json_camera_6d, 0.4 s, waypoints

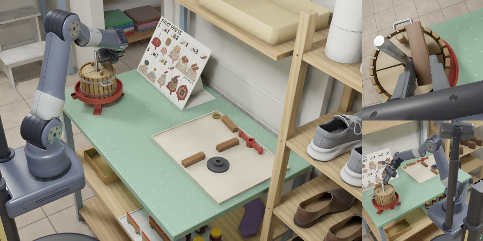R -328 -258 2094, -35 27 90, 85 -32 43, 24. Base. Camera 2093, 2 -81 -59
{"arm": {"position": [-0.328, -0.258, 2.094], "rotation": [-0.399, -0.910, 0.116, 0.846, -0.316, 0.430], "gripper": 0.024}, "base": [0.000, 0.000, 0.000]}

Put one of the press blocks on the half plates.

{"arm": {"position": [-0.334, -0.243, 2.106], "rotation": [-0.386, -0.917, 0.104, 0.842, -0.304, 0.446], "gripper": 0.000}, "base": [0.000, 0.000, 0.000]}
